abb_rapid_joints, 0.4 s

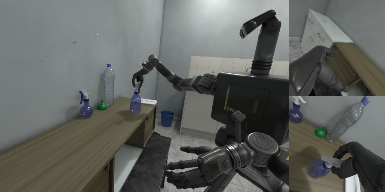R joints 129 111 -92 111 59 -98 44, 277 -635 201, 0 0 -100, 58 -82 0, 21, tips 15 30 124, 24 66 125, 8 66 125, -10 42 57, -22 42 52. L joints 50 46 -69 136 -4 -65 143, 446 37 114, 43 -82 -39, -89 -46 -1, 96, tips 15 12 123, 21 -106 124, 4 -107 126, -13 -106 122, -28 -104 103. Torso joints 260. Camera 711 301 385, -46 -86 -24, -89 45 7
T_ROB_R: MoveAbsJ [129.4,110.7,-92.2,110.7,59.5,-98.4,43.8], vmax, fine, tool0;
T_ROB_R: g_MoveTo 21.0;
T_ROB_R: Set_thumb [14.9,29.8,124.2];
T_ROB_R: Set_index [24.3,65.8,124.9];
T_ROB_R: Set_middle [7.9,65.8,125.0];
T_ROB_R: Set_ring [-9.8,42.2,57.1];
T_ROB_R: Set_little [-22.0,41.6,51.8];
T_ROB_L: MoveAbsJ [49.6,46.3,-69.4,136.4,-4.0,-64.6,143.2], vmax, fine, tool0;
T_ROB_L: g_MoveTo 96.0;
T_ROB_L: Set_thumb [15.4,11.9,122.8];
T_ROB_L: Set_index [21.2,-105.9,124.2];
T_ROB_L: Set_middle [4.1,-106.8,125.6];
T_ROB_L: Set_ring [-13.0,-106.3,122.0];
T_ROB_L: Set_little [-27.9,-103.8,102.5];
Set_torso [260.0];

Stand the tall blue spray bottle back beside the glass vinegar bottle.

T_ROB_R: MoveAbsJ [129.7,107.3,-87.3,108.6,60.7,-103.1,41.8], vmax, fine, tool0;
T_ROB_R: g_MoveTo 46.7;
T_ROB_R: Set_thumb [14.7,16.1,124.1];
T_ROB_R: Set_index [23.3,78.0,125.0];
T_ROB_R: Set_middle [6.9,78.7,125.1];
T_ROB_R: Set_ring [-9.8,40.6,62.2];
T_ROB_R: Set_little [-20.7,39.0,58.0];
T_ROB_L: Set_thumb [15.6,12.9,122.9];
T_ROB_L: Set_index [21.2,-105.8,124.0];
T_ROB_L: Set_middle [4.2,-106.7,125.2];
T_ROB_L: Set_ring [-12.9,-106.3,122.1];
T_ROB_L: Set_little [-28.1,-104.8,102.3];
